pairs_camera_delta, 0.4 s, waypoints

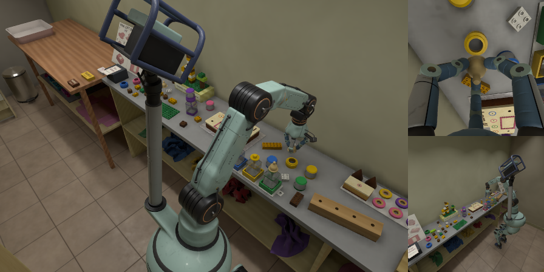R 402 50 1253, 5 74 67, -100 5 3, 28, tips 0 -21 146, 19 11 146, -19 11 146. Base. Camera 1001, -5 -74 -67

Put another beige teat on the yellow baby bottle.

position x=-132 y=-2 z=-67 rotation rx=-0.2 ry=-0.2 rz=+0.4 grip=-2 thumb thumb_x=+0 thumb_y=+1 thumb_z=+0 index index_x=-1 index_y=+0 index_z=+0 middle middle_x=+1 middle_y=+0 middle_z=+0 | base forward=+0 left=+0 turn_left=+0.0
